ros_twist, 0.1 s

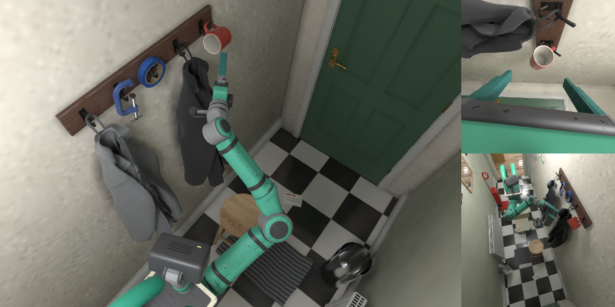R 719 352 1638, 80 60 -3, 10 -8 99, 128. Camera 81 -221 2482, 39 33 -86, 63 -77 -1

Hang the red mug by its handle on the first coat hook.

twist: {linear: {x: 0.000, y: 0.000, z: 0.000}, angular: {x: 0.00, y: 0.00, z: 0.00}}
gripper: {position: 0.128}
